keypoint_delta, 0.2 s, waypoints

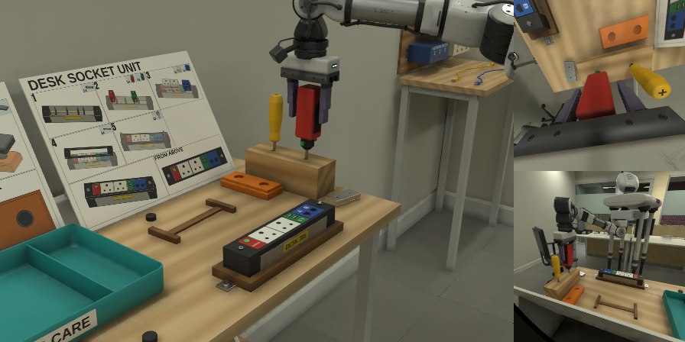R 108 313 1168, 1 100 2, -78 -1 62, 64. Base. Camera 1281, 0 35 94, 100 -1 0

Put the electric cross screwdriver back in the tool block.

R501457499520500483479500516 B500500500
